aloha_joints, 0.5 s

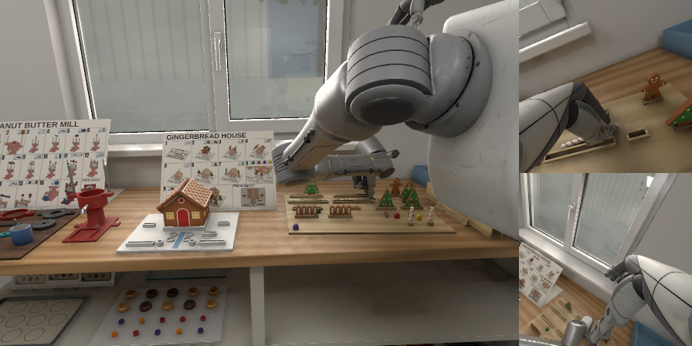R joints 97 57 -41 109 -103 93 -106, 539 -56 1395, 17 28 -94, 98 4 19, 104, tips 9 -10 133, 25 112 135, 7 113 135, -11 113 131. L joints 57 19 -72 85 25 -64 88, 688 -92 880, -3 -25 -97, -100 2 2, 0, tips 17 -40 134, 17 -61 135, 7 -47 80, -11 -44 71. Torso joints 790. Base. Camera -309 477 1281, 95 -15 -27, -16 -99 -2
[0.992, 0.324, -1.255, 1.479, 0.438, -1.121, 1.533, 0.00, 0.017, -0.040, 0.134, 0.017, -0.061, 0.135, 0.007, -0.047, 0.080, -0.011, -0.044, 0.071, 1.699, 1.003, -0.718, 1.910, -1.796, 1.624, -1.848, 1.00, 0.009, -0.010, 0.133, 0.025, 0.112, 0.135, 0.007, 0.113, 0.135, -0.011, 0.113, 0.131, 0.790, 0.000, 0.000, 0.000]

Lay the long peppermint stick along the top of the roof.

[1.001, 0.240, -1.249, 1.385, 0.407, -1.152, 1.590, 0.00, 0.017, -0.040, 0.134, 0.017, -0.060, 0.135, 0.007, -0.047, 0.080, -0.011, -0.044, 0.071, 1.698, 1.003, -0.718, 1.909, -1.796, 1.623, -1.849, 1.00, 0.009, -0.010, 0.133, 0.025, 0.112, 0.135, 0.007, 0.113, 0.135, -0.011, 0.113, 0.131, 0.789, 0.000, 0.000, 0.000]
